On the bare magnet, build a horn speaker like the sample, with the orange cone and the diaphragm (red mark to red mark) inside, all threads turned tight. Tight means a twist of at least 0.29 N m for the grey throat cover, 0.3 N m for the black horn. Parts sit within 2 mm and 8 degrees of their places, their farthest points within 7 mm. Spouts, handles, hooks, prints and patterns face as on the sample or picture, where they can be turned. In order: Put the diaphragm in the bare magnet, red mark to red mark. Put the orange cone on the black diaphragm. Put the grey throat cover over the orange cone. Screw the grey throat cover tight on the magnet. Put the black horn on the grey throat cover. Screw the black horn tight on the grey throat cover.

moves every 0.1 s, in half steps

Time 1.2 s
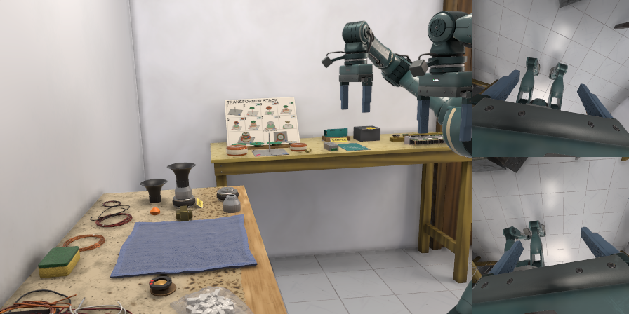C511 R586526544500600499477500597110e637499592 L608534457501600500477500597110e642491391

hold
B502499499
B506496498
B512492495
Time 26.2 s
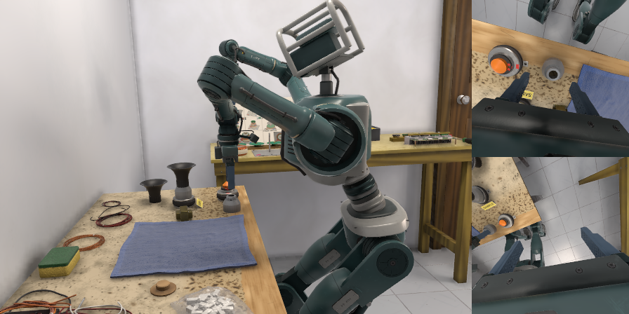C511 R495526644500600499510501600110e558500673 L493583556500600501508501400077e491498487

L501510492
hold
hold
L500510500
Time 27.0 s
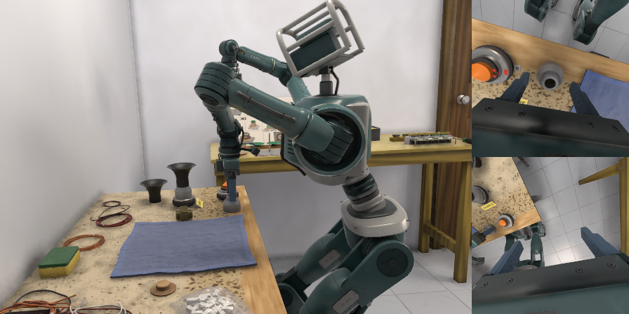C511 R495526644500600500510500600110e558500673 L494594555500600500510500401077e489502489

L500558500
L500544500
L500528500
hold
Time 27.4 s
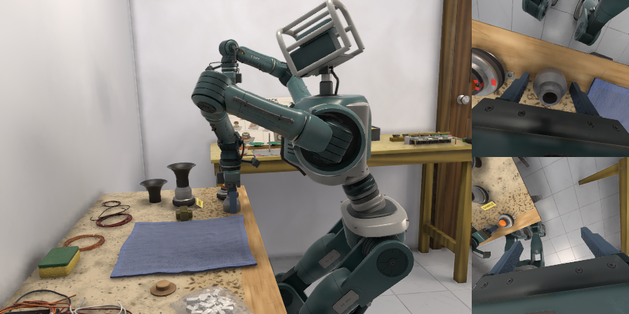C511 R495526644500600500510500600110e558500673 L494603555500600500510500401077e487507492

L500504500
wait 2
L498498500500500500472
L498496500
L498496500
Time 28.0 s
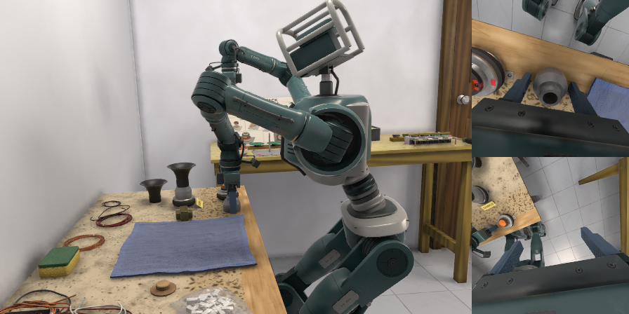C511 R495526644500600500510500600110e558500673 L494603555500600500510500401071e486507492

hold
hold
hold
hold
hold
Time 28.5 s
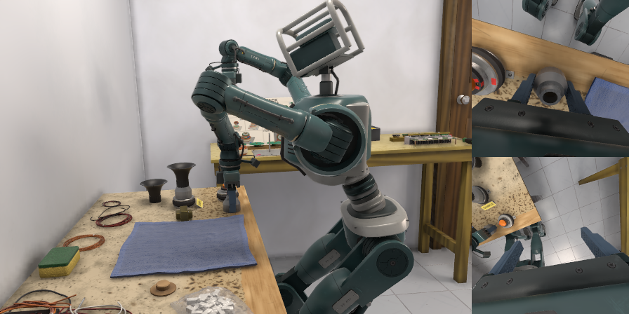C511 R495526644500600500510500600110e558500673 L494602555500600500510500401055e487507492

L500486500500500500504
L500470502500496500500
L499446508500480500500
L498430516500458500500
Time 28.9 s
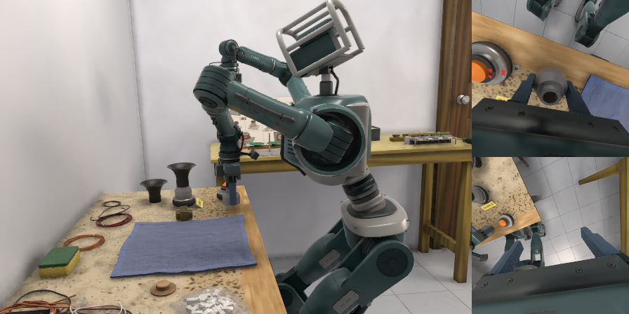C511 R495526644500600500510500600110e558500673 L493594556500600500520500402055e488504491

L494420541500432500500e526450524
L492424563500414500500e529452551
L489448590500406500500e526468580
L485480600502410500500e519490595
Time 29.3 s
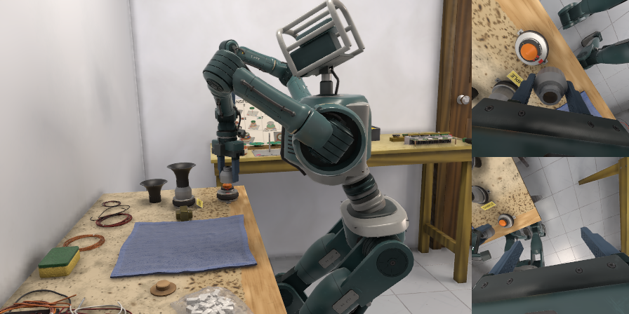C511 R495526644500600500510500600110e558500673 L491581571500600499573500432055e494495500

L485512592502424500500e513506593
L489532569502442500500
L494540539502466500500
L498534516
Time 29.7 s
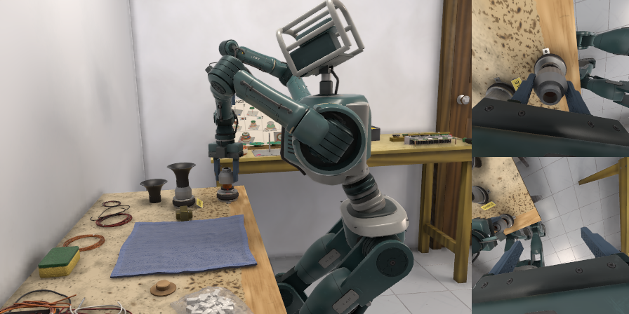C511 R495526645500600500510500600110e558499673 L490587583500600500592500462055e496497516

L498520502
hold
hold
hold
L500502500
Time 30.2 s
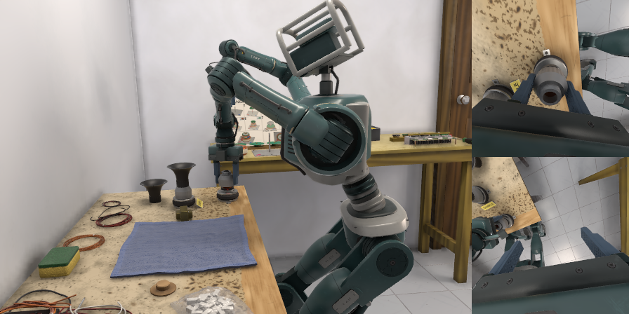C511 R495526644500600500510500600110e558499673 L490589583500600500592500462055e495498517

L500504500
L500508500
L500510500
L502510500
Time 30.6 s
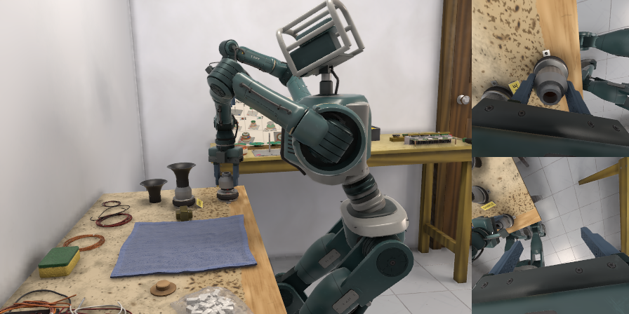C511 R495526644500600500510500600110e558499673 L490591583500600500592500462055e495499518

L500510500
L500510500
L500510500
L500508500
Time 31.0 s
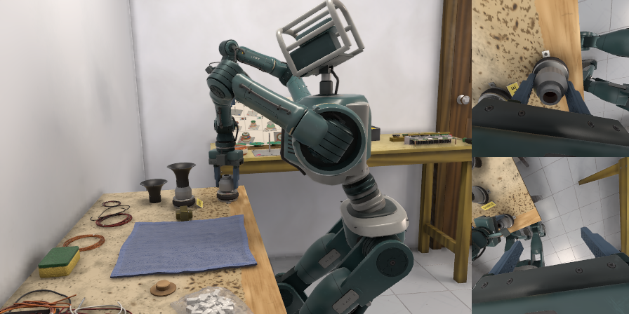C511 R495526644500600500510500600110e558499673 L490593583500600500592500462055e495500518

L500508500
L500506500
L500500500500500500500
hold
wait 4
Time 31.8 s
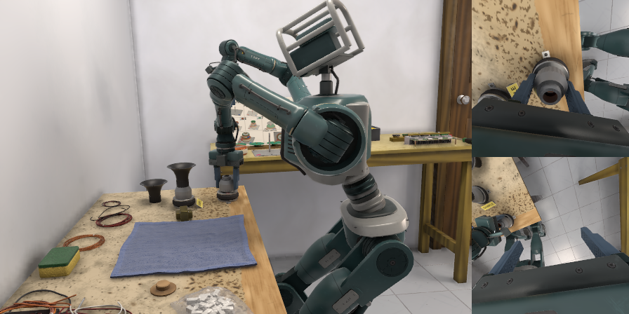C511 R495526644500600500510500600110e558499673 L490593584500600500592500462055e495500519

L500500500500546500500
L500500500500590500500
L500500500500610500500
L500500498500612500500
